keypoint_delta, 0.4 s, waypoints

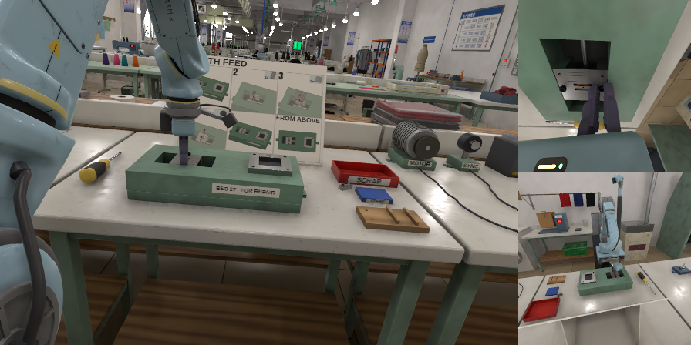R -136 222 621, 1 100 0, 24 0 -97, 7. Base. Camera 298, 3 36 93, 100 -8 0

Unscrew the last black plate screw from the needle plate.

R503499501491500486509500513
